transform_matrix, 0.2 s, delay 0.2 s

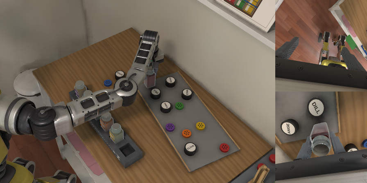R 558 -434 907, 0 -1 -100, -69 72 0, 43. L 349 248 1168, 0 0 -100, 0 -100 0, 110. Base. Camera -479 -719 1973, 64 21 -74, 31 -95 0
right matrix: -0.722 -0.692 -0.004 0.558 -0.692 0.722 -0.009 -0.434 0.009 -0.003 -1.000 0.907; gripper: 0.043
left matrix: 1.000 0.001 0.000 0.349 0.001 -1.000 0.001 0.248 0.000 -0.001 -1.000 1.168; gripper: 0.110
base: 0.000 0.000 0.000

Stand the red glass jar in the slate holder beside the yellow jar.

right matrix: -0.520 -0.854 0.001 0.488 -0.854 0.520 -0.004 -0.464 0.003 -0.002 -1.000 0.965; gripper: 0.033
left matrix: 1.000 0.002 0.001 0.348 0.002 -1.000 0.000 0.249 0.001 0.000 -1.000 1.169
